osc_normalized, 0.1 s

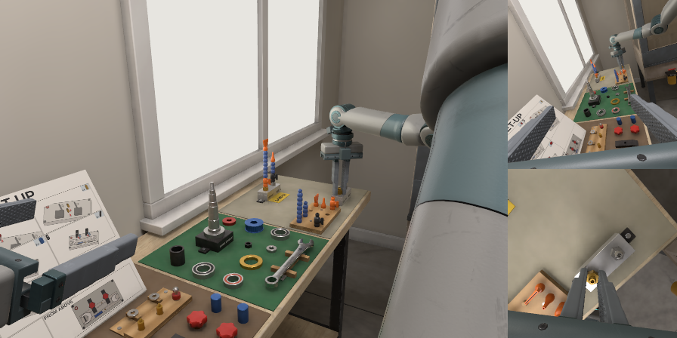R 650 -541 45, 0 0 -100, -65 -76 0, 18. L 453 396 329, 46 -86 -22, -89 -42 -19, 128. Base. Camera 37 539 525, 65 -69 -31, -73 -68 -1

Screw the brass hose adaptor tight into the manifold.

[-0.002, 0.006, 0.000, -0.001, -0.002, -0.322, 1.00, 0.000, 0.000, 0.000, 0.000, 0.000, 0.000, -1.00, 0.000, 0.000, 0.000]
